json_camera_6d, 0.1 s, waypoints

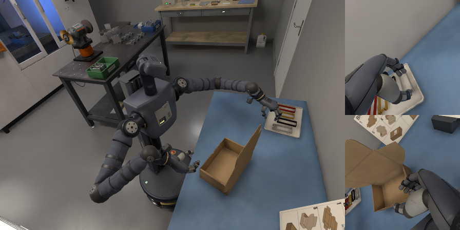R 102 202 864, 73 -23 65, 47 85 -23, 34, tips 15 23 125, 21 71 126, 4 71 125, -12 72 122, -28 73 109. L 601 16 1124, 30 79 54, -76 -14 63, 41, tips 15 -19 125, 23 -75 125, 6 -75 126, -10 -40 66, -21 -39 59. Base. Camera 1783, -12 -73 -67
{"right": {"position": [0.102, 0.202, 0.864], "rotation": [0.497, -0.475, -0.726, 0.472, 0.850, -0.233], "gripper": 0.034, "thumb": [0.015, 0.023, 0.125], "index": [0.021, 0.071, 0.126], "middle": [0.004, 0.071, 0.125], "ring": [-0.012, 0.072, 0.122], "little": [-0.028, 0.073, 0.109]}, "left": {"position": [0.601, 0.016, 1.124], "rotation": [-0.576, 0.599, -0.556, -0.761, -0.145, 0.632], "gripper": 0.041, "thumb": [0.015, -0.019, 0.125], "index": [0.023, -0.075, 0.125], "middle": [0.006, -0.075, 0.126], "ring": [-0.010, -0.040, 0.066], "little": [-0.021, -0.039, 0.059]}, "base": [0.000, 0.000, 0.000]}

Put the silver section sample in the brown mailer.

{"right": {"position": [0.101, 0.202, 0.864], "rotation": [0.498, -0.481, -0.721, 0.476, 0.847, -0.236], "gripper": 0.034, "thumb": [0.015, 0.022, 0.125], "index": [0.021, 0.072, 0.126], "middle": [0.004, 0.071, 0.125], "ring": [-0.012, 0.072, 0.122], "little": [-0.028, 0.073, 0.109]}, "left": {"position": [0.644, 0.018, 1.148], "rotation": [-0.497, 0.634, -0.593, -0.813, -0.101, 0.573], "gripper": 0.033, "thumb": [0.015, -0.024, 0.124], "index": [0.023, -0.071, 0.125], "middle": [0.006, -0.070, 0.125], "ring": [-0.010, -0.040, 0.065], "little": [-0.021, -0.039, 0.060]}, "base": [0.000, 0.000, -0.001]}
